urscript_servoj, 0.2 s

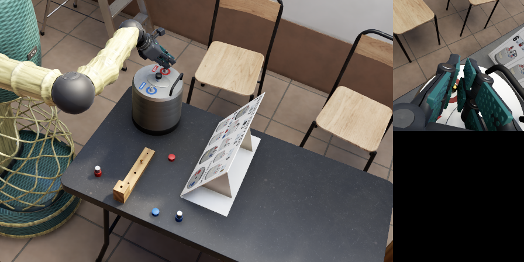R joints 106 15 75 117 57 58 78, 651 231 272, 51 41 -76, 62 -79 0, 9. Torso joints 639. Camera 1081 -1120 1535, -13 64 -76, 94 31 10
servoj([1.8472, 0.2678, 1.3049, 2.0437, 0.9968, 1.0155, 1.3678])
rq_move(234)
set_torso([0.639])

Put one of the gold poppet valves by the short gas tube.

servoj([1.8468, 0.2671, 1.3048, 2.0430, 0.9959, 1.0154, 1.3682])
rq_move(204)
